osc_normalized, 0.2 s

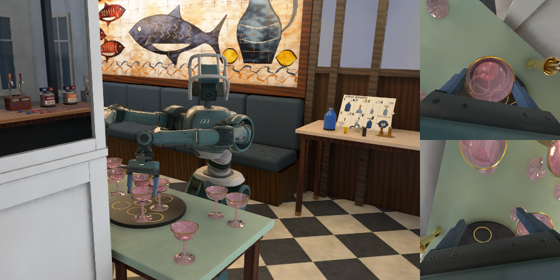R 561 -212 996, 9 -10 -99, -76 -65 0, 110. L 588 141 990, 21 11 -97, 47 -88 0, 92. Base. Camera 1434 1163 1512, -75 -61 -23, -63 77 2

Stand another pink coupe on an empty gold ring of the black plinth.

[0.195, -0.297, 0.003, -0.048, -0.047, 0.001, -1.00, -0.128, -0.275, 0.008, 0.004, -0.009, -0.166, -0.56, 0.000, 0.000, 0.000]
